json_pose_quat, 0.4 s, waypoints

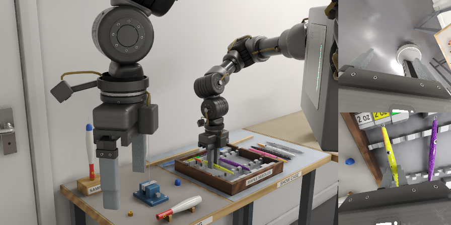R 387 -358 52, 0 0 -100, -59 -81 0, 15. L 436 410 337, 0 0 -100, 0 -100 0, 110. Camera 266 880 571, 21 -94 -26, -98 -22 0
{"right": {"position": [0.387, -0.358, 0.052], "rotation": [0.001, 0.950, -0.311, 0.000], "gripper": 0.015}, "left": {"position": [0.436, 0.410, 0.337], "rotation": [0.000, 1.000, 0.000, 0.000], "gripper": 0.110}}

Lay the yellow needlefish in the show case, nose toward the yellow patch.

{"right": {"position": [0.387, -0.358, 0.034], "rotation": [-0.003, 0.950, -0.312, 0.002], "gripper": 0.030}}
